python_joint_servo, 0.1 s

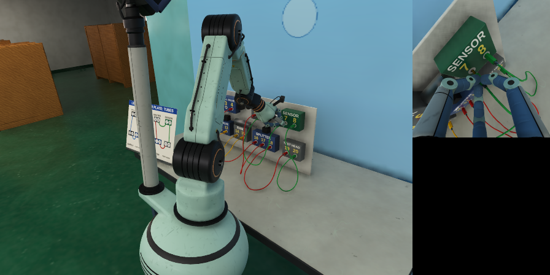R joints -25 22 117 88 -32 96, 565 125 264, 70 -24 -68, -72 -25 -65, 4, tips 0 -10 145, 8 2 142, -12 0 143. Torso joints 318. Base. Camera -413 -542 738, 57 71 -41, 76 -65 -7
arm.servo_j([-0.440, 0.387, 2.035, 1.536, -0.559, 1.678])
arm.gripper.move(0.004)
arm.move_thumb(0.000, -0.010, 0.145)
arm.move_index(0.008, 0.002, 0.142)
arm.move_middle(-0.012, 0.000, 0.143)
torso.move(0.318)
base.move(0.000, 0.000, 0.000)

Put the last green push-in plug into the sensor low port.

arm.servo_j([-0.432, 0.404, 2.004, 1.551, -0.553, 1.654])
arm.gripper.move(0.003)
arm.move_thumb(0.000, -0.006, 0.143)
arm.move_index(-0.013, -0.005, 0.125)
arm.move_middle(0.008, -0.004, 0.131)
